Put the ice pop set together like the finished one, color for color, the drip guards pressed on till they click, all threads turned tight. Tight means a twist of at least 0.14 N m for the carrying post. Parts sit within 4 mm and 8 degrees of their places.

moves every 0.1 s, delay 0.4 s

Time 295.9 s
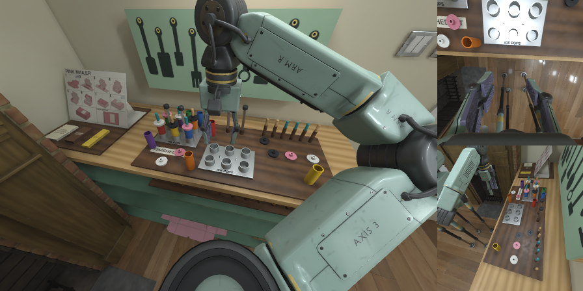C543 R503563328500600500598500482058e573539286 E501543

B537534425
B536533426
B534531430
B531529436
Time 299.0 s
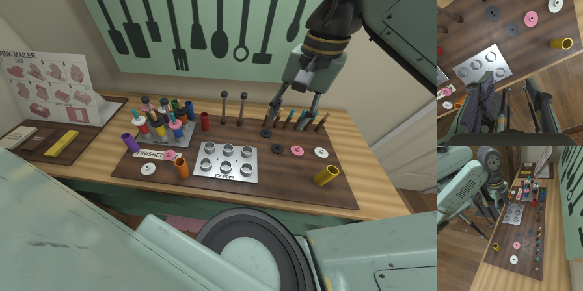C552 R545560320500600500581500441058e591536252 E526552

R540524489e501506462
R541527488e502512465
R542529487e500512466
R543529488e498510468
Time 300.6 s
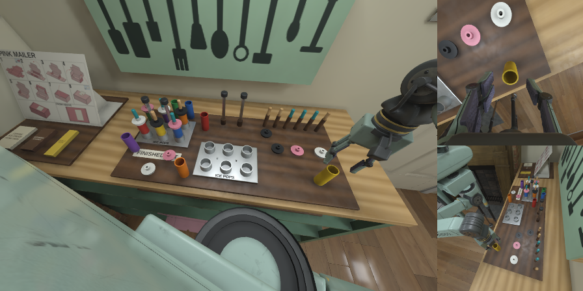C552 R593590306500600500581500441058e591549218 E526552

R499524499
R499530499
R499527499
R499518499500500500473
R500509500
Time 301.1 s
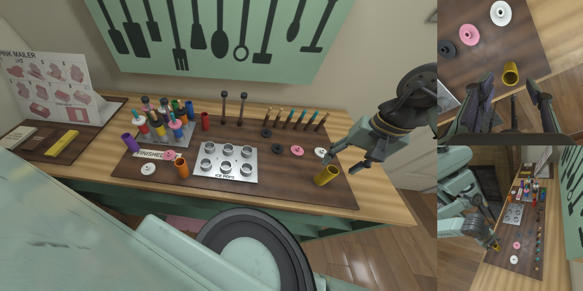C552 R593593306500600500581500441058e591550218 E526552

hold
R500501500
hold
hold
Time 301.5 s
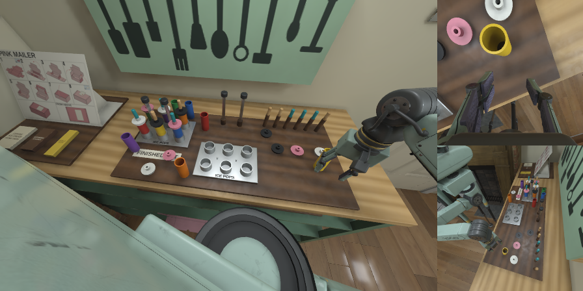C552 R592603306500600500581500441058e592555216 E526552

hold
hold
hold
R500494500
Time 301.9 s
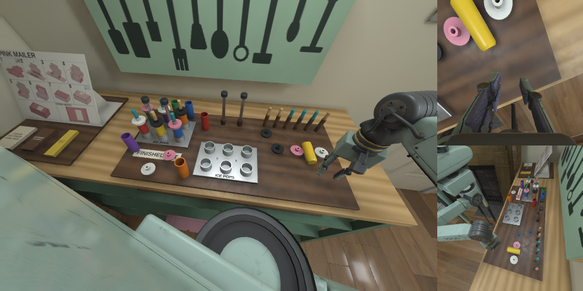C552 R592604306500600500581500441031e592556216 E526552

R500486500500500500527
R500475500
R500468500
R500472500
R500482500
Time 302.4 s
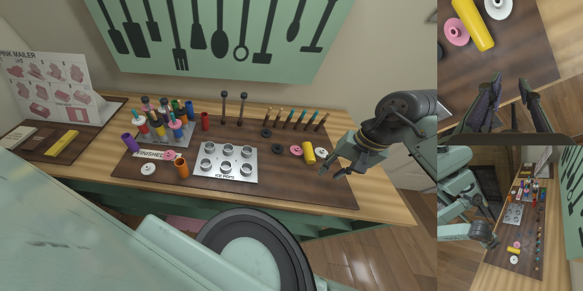C552 R592603306500600500581500441031e592555216 E526552

R501492500
hold
R500500500
hold
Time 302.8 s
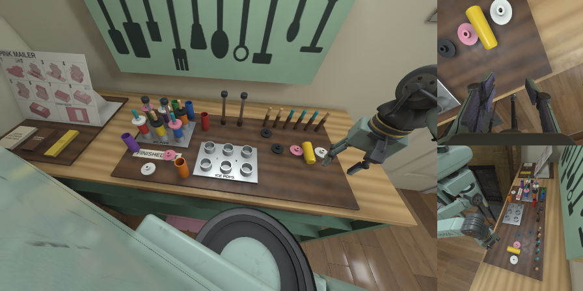C552 R592591306500600500581500441058e591550217 E526552

R500500500500502500500
R500500500500512500500
R500500500500524500500e495488497
R500500500500536500500
R500500500500546500500
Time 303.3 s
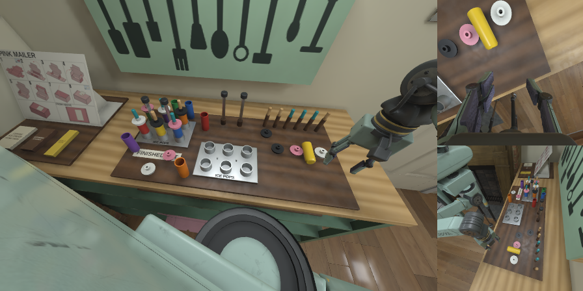C552 R592590306500600500581500441058e591549218 E526552

R500500500500551500500
R500500500500555500500e495489498
R500500500501556500500e496493498
R500500500500556500500e500500499
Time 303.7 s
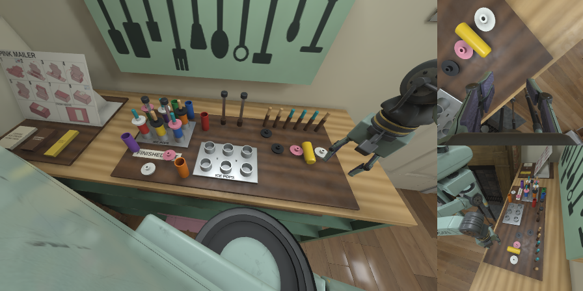C552 R592590306500600500552500415058e589545217 E526552

R500500500500555500500e500500500
R500500500500551500500e503506500
R500500499500544500500
R500500500500535500492
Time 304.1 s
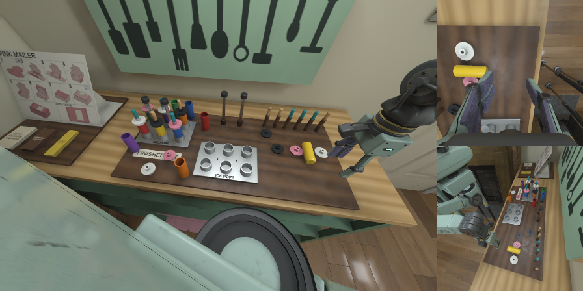C552 R592590306500600500476500403058e587540216 E526552

R500501503500522500500e499496502
R500502506500512500500e505506506
R500503511500511500500e509511512
R499504516500514500500e508506516
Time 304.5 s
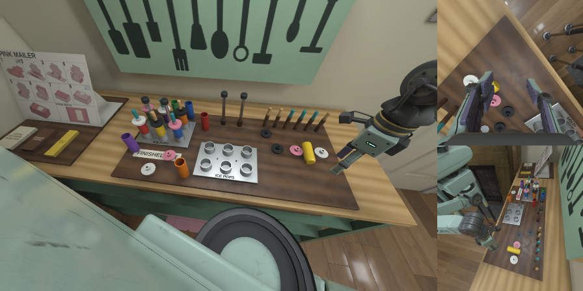C552 R592590305500600500420500440058e587540216 E526552

R498506519500516500500
R498506520500518499500
R499506519500518499500e505500518
R499505519500518500500e509510519
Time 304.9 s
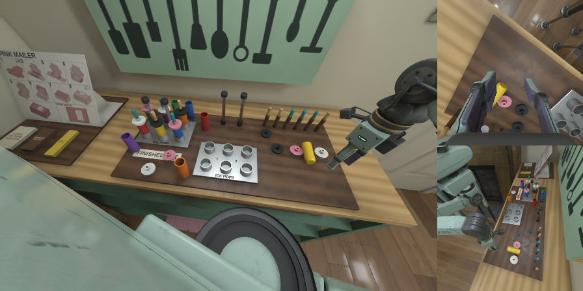C552 R592591309500600500409500460050e588541218 E526552

R499506519501518500500e508510518
R499506519501517500500e504501518
R499507518500516500500
R499507517500515500500
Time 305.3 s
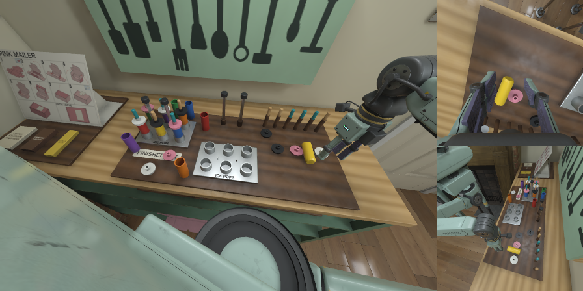C552 R592594317500600499401500484050e590540226 E526552

R499510512500511500500
R500510506501506499500
R500507502
R500503501500501500500
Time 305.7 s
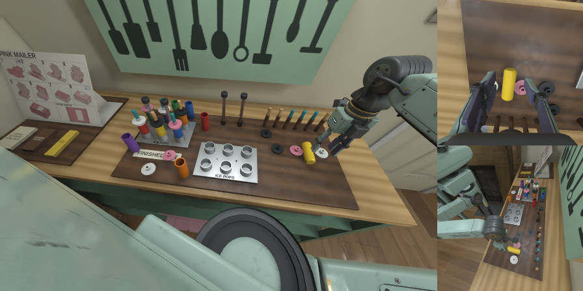C552 R591597325500600499400500509050e593542234 E526552

hold
R500500500
R500501500
R500506500
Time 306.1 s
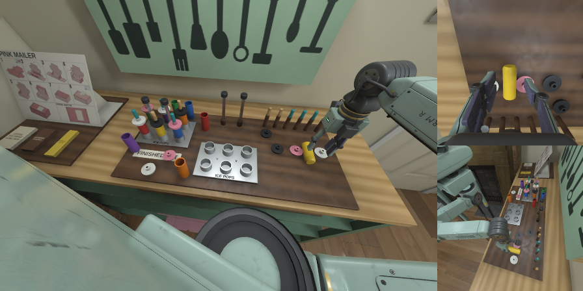C552 R591600327500600500401500517050e593542237 E526552

R501513500
R501520500
R501523501
R500525501
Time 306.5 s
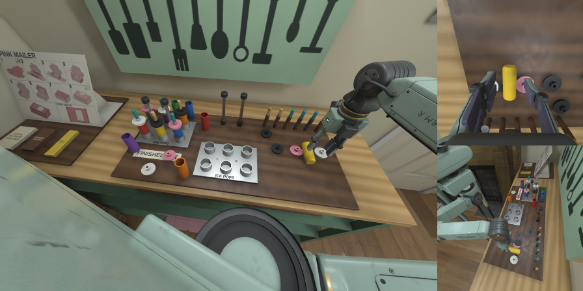C552 R591601327500600500402500518050e593542237 E526552

R500524500
R500521499
R500516500501500500481
R500509500
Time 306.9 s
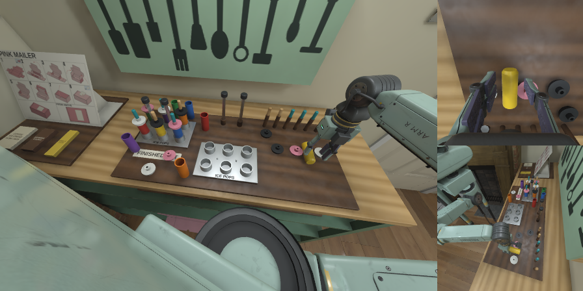C552 R592609328500600499402500517050e594546237 E526552

R500504500
hold
hold
hold
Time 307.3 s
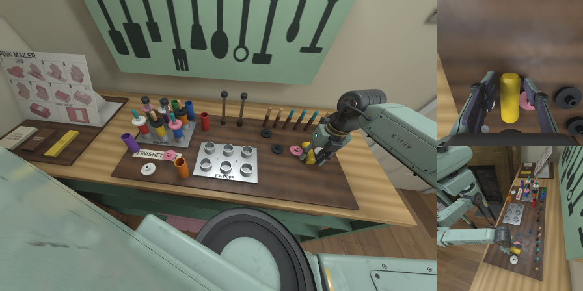C552 R591617327500600500402500518047e596550237 E526552

hold
R500500500500500500495
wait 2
R500494500
R500489498
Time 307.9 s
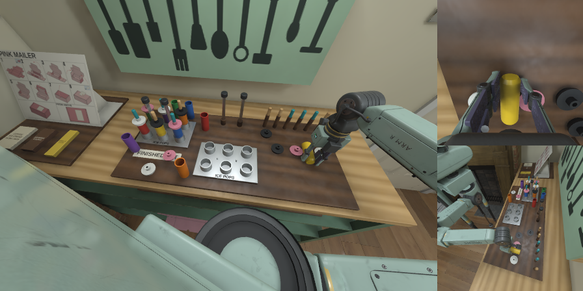C552 R591618327500600500402500518034e596550237 E526552

R498488491
R496491481
R493495471
R492498465
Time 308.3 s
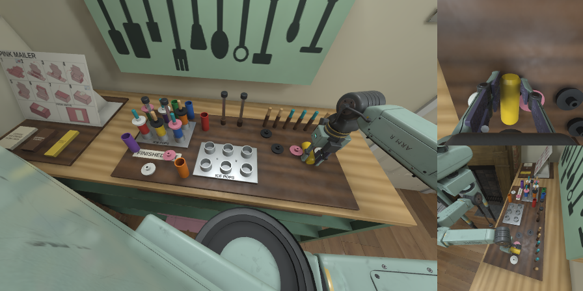C552 R591617327500600500402500518034e596550237 E526552

R491501462
R492503466
R494508476
R497511488
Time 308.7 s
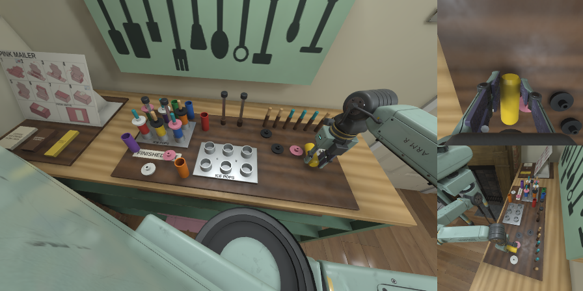C552 R590613320500600501402500518034e594548230 E526552

R499510496
R500507498
R500504500
R500501500500501500524
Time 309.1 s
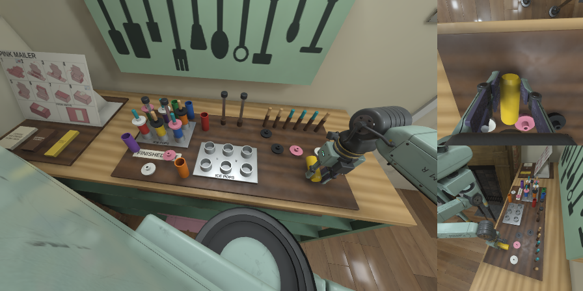C552 R587614307500600501402500518034e590548216 E526552

hold
R500499500
hold
hold
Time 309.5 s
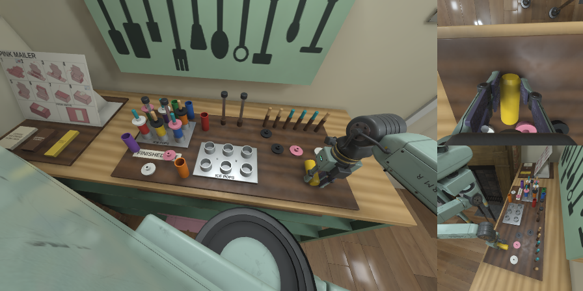C552 R586618306500600500402500518034e590549215 E526552

hold
hold
hold
hold
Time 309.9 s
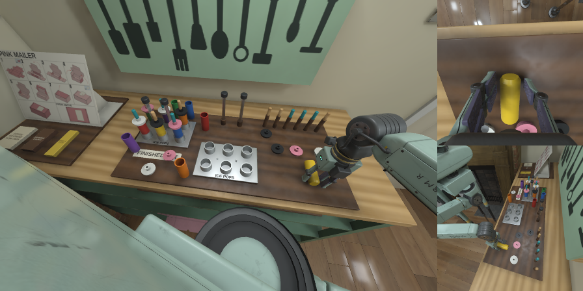C552 R586617306500600500402500518053e590549215 E526552

R500495501498500500500
R501490502495500501500
R501490506490500502500
R502494511487500502500
R503496515484500503500
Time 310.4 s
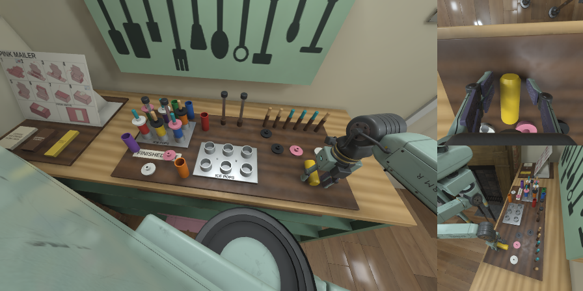C552 R586617305500600500402500518058e590549215 E526552

R503497516483500503500
R503498516483500503500
R503499516483500503500
R503498517482500503500
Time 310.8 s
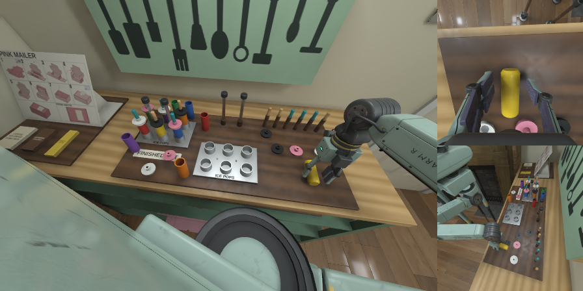C552 R587614309497599485402500519058e592545225 E526552

R503498516483500503500
R502501513486500502500
R502504510489500501500
R501508506
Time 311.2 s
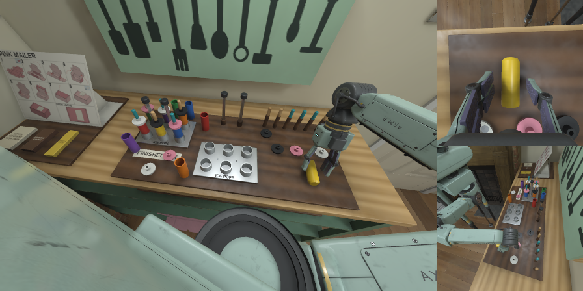C552 R588613316492592461402499519058e594544247 E526552

R500511502498500500473e498501508
R500509500
R500504500
hold
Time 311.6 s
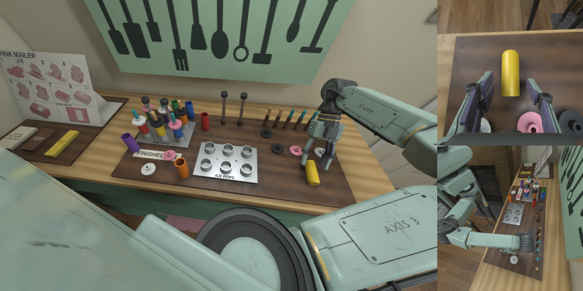C552 R589614321489582444402500519058e593547265 E526552

hold
hold
hold
hold
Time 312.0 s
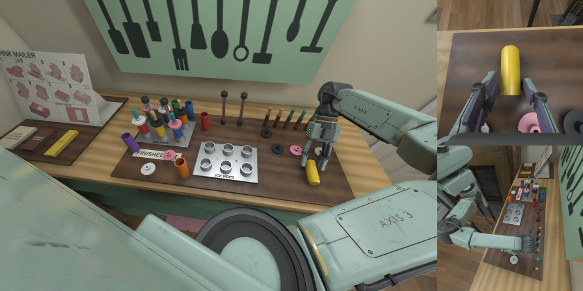C552 R589616321489582443402500519043e593547267 E526552

R500500500500500500495
hold
hold
R500492500
R499483500501499500500
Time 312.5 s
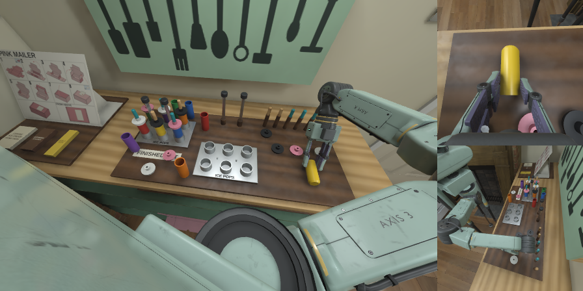C552 R589616321489582443402500519034e593547267 E526552

R496480500503497500500
R491482499505495499500
R485486499509491499500
R480490499512488499500
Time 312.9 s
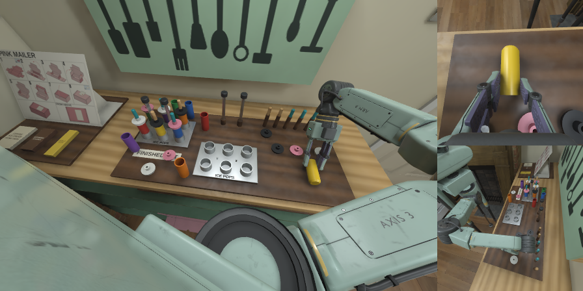C552 R589614321489582444402500519034e593547267 E526552

R478492499513487500500
R477493499513487500500
R478493499514486501500
R477492499514486502500
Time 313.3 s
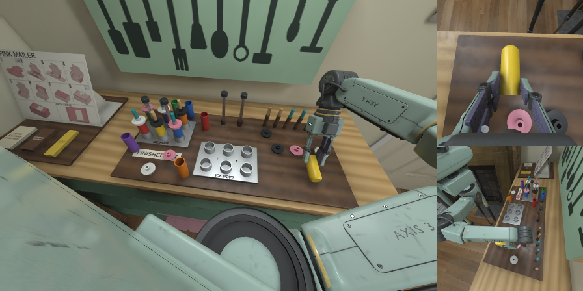C552 R585607321496587451400500509034e592541262 E526552

R477492499513487503500e507514476
R477493499513487503500e510522478
R477493499513486504500
R477492499513486505500
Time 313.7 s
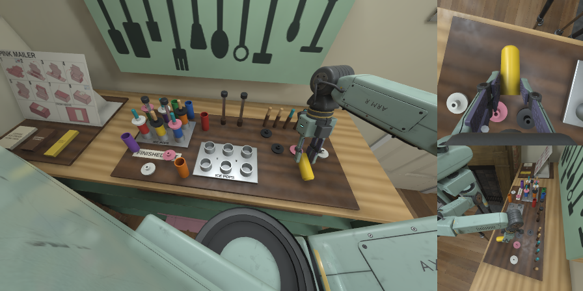C552 R575604320504595470401501489034e591537252 E526552

R476493499513487506500
R477493500512487506500
R477493499512486506500
R476492499512486507500e501514481
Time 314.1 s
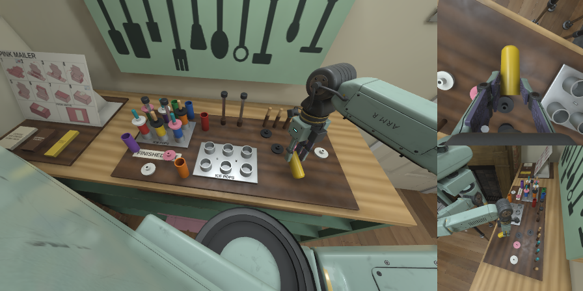C552 R565601320504599490405501469034e594543243 E526552

R476492499511487508500e501514482
R476492499511486509500
R476492499511486509500
R476492499511486509500
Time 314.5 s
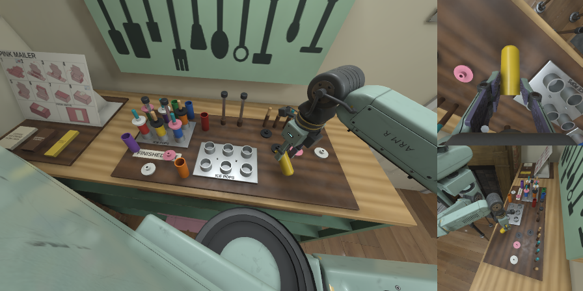C552 R555598320496600508413501451034e595549234 E526552

R476492499509487510500
R476492498509486511500
R476492498509486511500
R476492498509486511500
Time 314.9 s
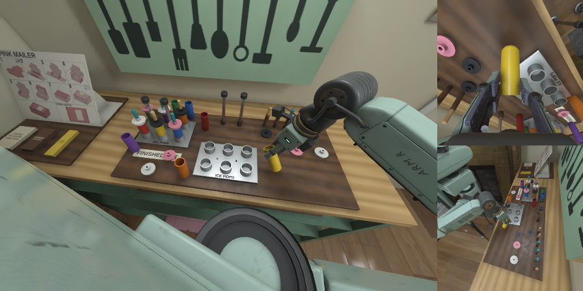C552 R545594319481596522424500435034e596557228 E526552

R475492498508486512500
R476492498507486512500
R476492498506486512500
R476492498506487512500
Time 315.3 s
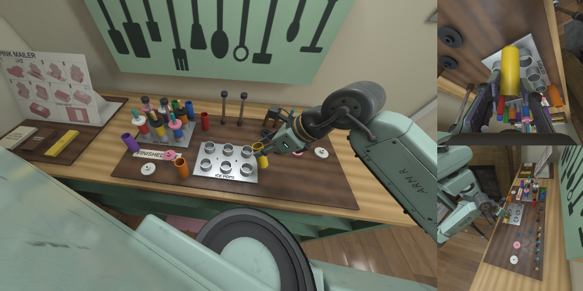C552 R535591318462588529439500421034e597570227 E526552

R475491498506486513500
R476491498505486513500
R478492498504487513500
R480496498503489512500
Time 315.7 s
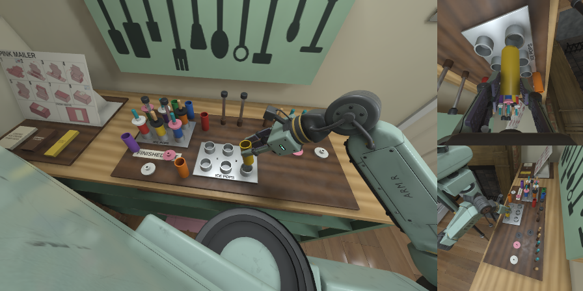C552 R525587318442577528456500410034e598582230 E526552

R485505498502491509500
R491514499501495505500
R496519499500498502500
R499519499
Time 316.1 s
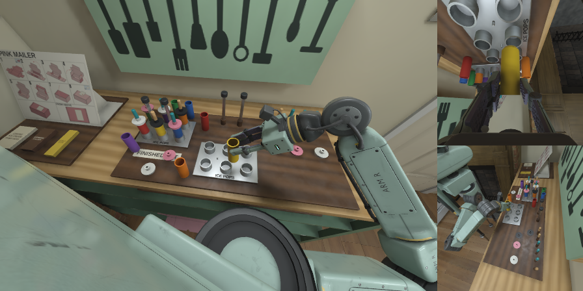C552 R515584317425563520474500403034e597594237 E526552

R500512500
hold
hold
R500500500
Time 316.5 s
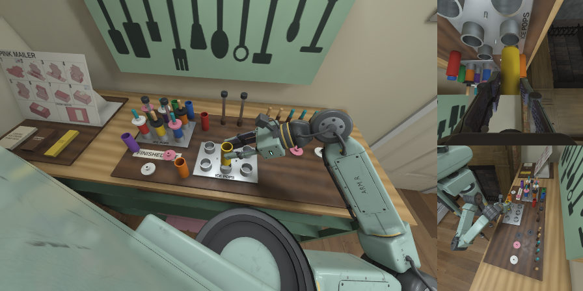C552 R512590316419557515481499402034e595604239 E526552

R500501500
R502502500
R503503500500500501500
R503502500
R501501500
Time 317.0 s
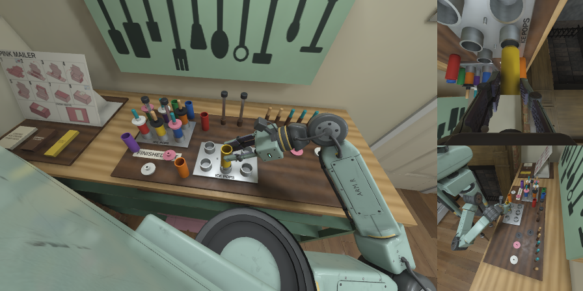C552 R512592316420557515481500402034e594605238 E526552

hold
hold
hold
hold
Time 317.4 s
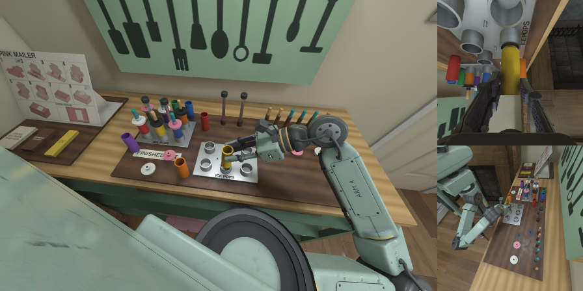C552 R512593316419557515481499402034e593607237 E526552

hold
R500500501
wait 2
R499500500
hold
R500500500
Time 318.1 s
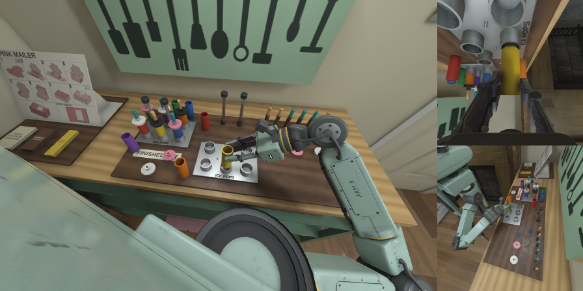C552 R512593316419557515481499402034e593607238 E526552

hold
hold
hold
R501500499
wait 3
R499504501
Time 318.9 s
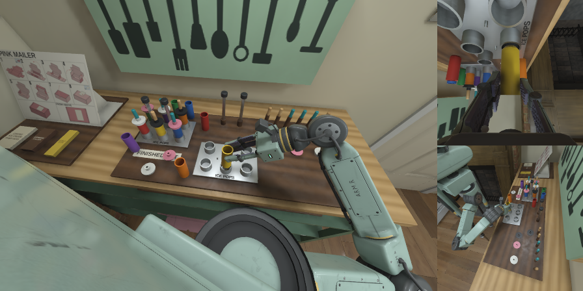C552 R512593317419557515481499402034e593607238 E526552

R499508501
R499514500
R500519500
R500517500
